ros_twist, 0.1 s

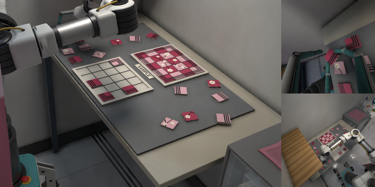R 342 333 73, -50 45 -75, 56 -49 -67, 50, tips 0 -29 199, 28 15 199, -29 15 199. Base. Camera 88 -1283 922, 30 76 -58, 94 -33 6

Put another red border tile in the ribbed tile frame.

twist: {linear: {x: 0.141, y: -0.231, z: 0.002}, angular: {x: -0.04, y: -0.06, z: 0.57}}
gripper: {position: 0.035}
thumb: {thumb_x: 0.000, thumb_y: 0.000, thumb_z: 0.000}
index: {index_x: 0.000, index_y: 0.000, index_z: 0.000}
middle: {middle_x: 0.000, middle_y: 0.000, middle_z: 0.000}
cmd_vel: {linear: {x: 0.000, y: 0.000}, angular: {z: 0.00}}
